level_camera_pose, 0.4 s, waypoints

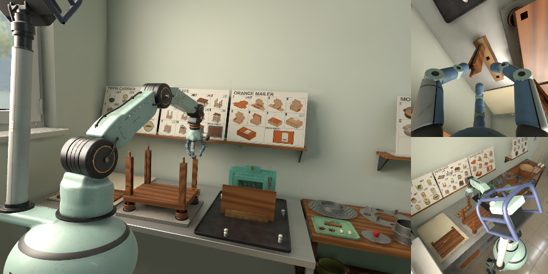R -47 290 1359, 3 99 13, -93 7 -35, 46, tips 0 -31 146, 27 15 146, -27 16 147. Base. Camera 533, 1 14 99, 100 -5 0
R488573590503599513407507465046t500500500i500500500m500500500 B500500500

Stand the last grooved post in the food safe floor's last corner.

R489587592502599513407507464046t500501500
